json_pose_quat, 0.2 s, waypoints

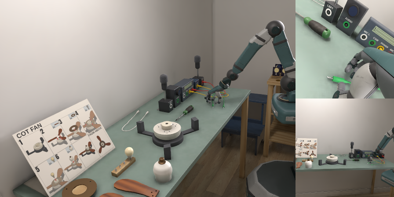R 520 -14 12, 6 18 -98, 94 -33 0, 16, tips 17 25 107, 17 69 108, 7 43 74. Base. Camera 463 1680 746, 27 -89 -37, -96 -25 -10
{"arm": {"position": [0.520, -0.014, 0.012], "rotation": [0.056, -0.811, -0.577, -0.078], "gripper": 0.016, "thumb": [0.017, 0.025, 0.107], "index": [0.017, 0.069, 0.108], "middle": [0.007, 0.043, 0.074]}, "base": [0.000, 0.000, 0.000]}

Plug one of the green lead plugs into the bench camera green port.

{"arm": {"position": [0.521, -0.013, -0.006], "rotation": [0.055, -0.811, -0.577, -0.080], "gripper": 0.017, "thumb": [0.017, 0.024, 0.107], "middle": [0.007, 0.044, 0.074]}}
